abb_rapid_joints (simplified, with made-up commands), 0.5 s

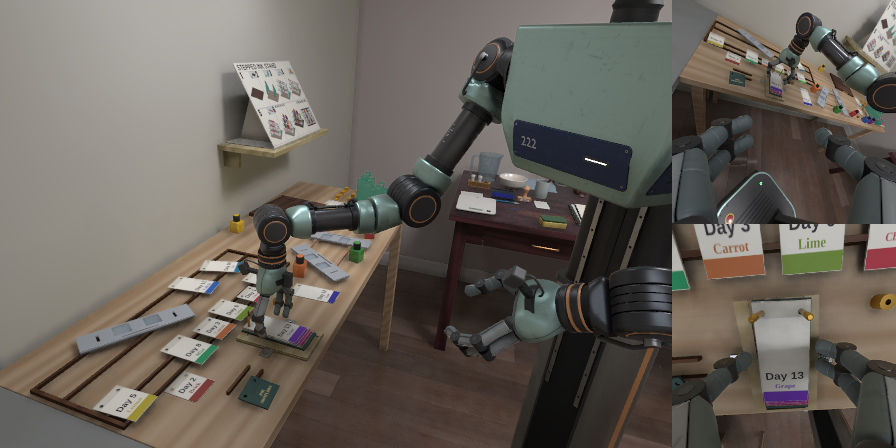R joints 24 5 66 4 -89 130, 544 -278 36, 0 0 -100, -67 -74 0, 67, tips 0 -43 143, 12 41 143, -12 42 143. L joints -30 13 139 61 -71 66, 329 76 250, 36 -79 -50, -67 -59 45, 67, tips 0 43 142, 12 -41 143, -12 -41 143. Torso joints 833. Base. Camera 723 514 615, -34 -86 -39, -93 35 5
T_ROB_R: MoveAbsJ [23.8,4.9,65.8,4.5,-89.4,129.9], v10, fine, tool0;
T_ROB_R: g_MoveTo 67.5;
T_ROB_R: Set_thumb [0.0,-43.1,143.0];
T_ROB_R: Set_index [11.5,41.2,142.7];
T_ROB_R: Set_middle [-11.5,41.8,142.8];
T_ROB_L: MoveAbsJ [-30.4,13.3,139.3,60.9,-71.1,65.9], v10, fine, tool0;
T_ROB_L: g_MoveTo 66.8;
T_ROB_L: Set_thumb [0.0,42.5,142.4];
T_ROB_L: Set_index [11.5,-41.4,143.1];
T_ROB_L: Set_middle [-11.5,-41.4,143.1];
Set_torso [833.2];
Set_base [0.0,0.0,0.0];

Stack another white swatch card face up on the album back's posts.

T_ROB_R: MoveAbsJ [23.3,5.3,69.2,4.9,-92.3,130.0], v30, fine, tool0;
T_ROB_R: g_MoveTo 59.2;
T_ROB_R: Set_thumb [0.0,-37.5,136.0];
T_ROB_R: Set_index [11.5,38.1,139.8];
T_ROB_R: Set_middle [-11.5,38.8,139.9];
T_ROB_L: g_MoveTo 66.9;
T_ROB_L: Set_thumb [0.0,42.8,142.5];
T_ROB_L: Set_index [11.5,-41.3,143.2];
T_ROB_L: Set_middle [-11.5,-41.3,143.2];
